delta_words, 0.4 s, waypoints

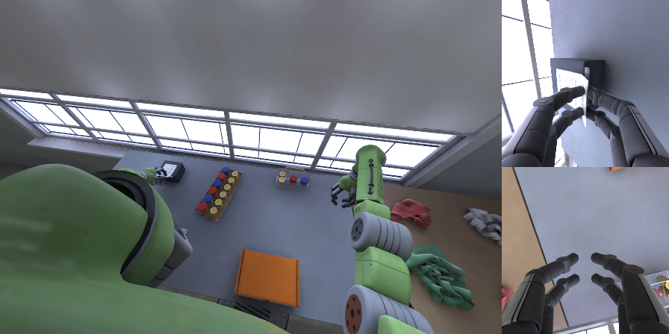R 405 692 345, -9 98 -19, -91 0 42, 18, tips 18 -17 147, 18 16 146, -18 17 146, -18 -17 146. L -512 791 555, 10 78 62, -13 63 -77, 0, tips 19 5 145, 18 -8 146, -18 -9 146, -18 4 145. Base. Camera 1666, 0 79 62, 100 0 0

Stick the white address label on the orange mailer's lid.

R right 1 near 1 tipaway 0 open 1t500500500i500500500m500500500r500500500 L right 2 up 46 away 6 ccw 1 open 1t500494496i500514493m500512494r500488493 B500500500
